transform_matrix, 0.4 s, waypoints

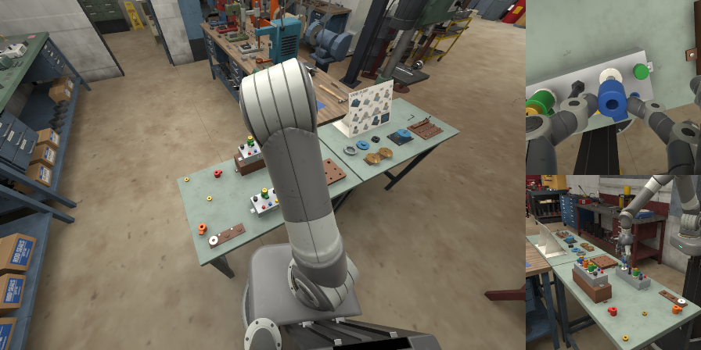R 509 -17 159, 0 -4 -100, 4 -100 4, 30, tips 0 -29 175, 30 95 176, 0 24 178, -30 98 175. Base. Camera 13 150 868, 59 -6 -81, -9 -100 0
matrix: 0.999 0.039 0.004 0.509 0.039 -0.998 -0.041 -0.017 0.002 0.041 -0.999 0.159; gripper: 0.030; thumb: 0.000 -0.029 0.175; index: 0.030 0.095 0.176; middle: 0.000 0.024 0.178; ring: -0.030 0.098 0.175
base: 0.000 0.000 0.000

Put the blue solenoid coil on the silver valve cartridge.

matrix: 0.999 0.038 0.004 0.510 0.038 -0.998 -0.041 -0.017 0.003 0.041 -0.999 0.150; gripper: 0.015; thumb: 0.000 -0.015 0.171; index: 0.030 0.094 0.177; middle: 0.000 0.002 0.169; ring: -0.030 0.098 0.176
